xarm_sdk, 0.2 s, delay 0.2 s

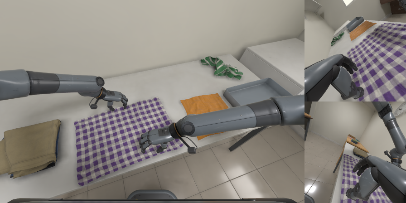R 325 4 906, -17 30 -94, 1 95 30, 52, tips 17 12 124, 27 81 124, 6 81 125, -16 82 121. L 582 197 870, 1 0 -100, -38 92 -1, 52, tips 17 -13 124, 27 -81 124, 6 -81 125, -16 -82 121. Base. Head 0 52. Camera 126 0 1504, 62 0 -78, 0 -100 0
right.set_servo_cartesian([324.7, 3.7, 905.7, 162.3, -9.4, -177.4])
right.set_gripper_position(463)
right.move_thumb(17.1, 12.3, 123.8)
right.move_index(26.7, 81.3, 124.3)
right.move_middle(5.6, 80.9, 124.5)
right.move_ring(-15.7, 81.6, 120.7)
left.set_servo_cartesian([582.4, 197.1, 869.8, -179.6, 0.4, -157.5])
left.set_gripper_position(458)
left.move_thumb(16.9, -12.6, 123.5)
left.move_index(26.6, -80.5, 124.4)
left.move_middle(5.6, -81.1, 124.7)
left.move_ring(-15.7, -81.5, 121.2)
base.move(0.0, 0.0, 0.0)
head.move(0.0, 51.7)

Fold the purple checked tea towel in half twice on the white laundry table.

right.set_servo_cartesian([308.6, 61.9, 896.4, 170.6, -4.4, -158.2])
right.move_thumb(17.2, 12.2, 123.8)
right.move_middle(5.6, 80.8, 124.6)
right.move_ring(-15.9, 82.3, 120.7)
left.set_servo_cartesian([582.1, 197.0, 870.0, -179.6, 0.4, -157.5])
left.set_gripper_position(459)
left.move_thumb(17.0, -11.9, 123.5)
left.move_index(26.7, -80.5, 124.3)
left.move_middle(5.6, -80.9, 124.6)
left.move_ring(-15.9, -81.9, 121.2)
base.move(0.1, 0.0, 0.0)
head.move(-0.2, 51.7)
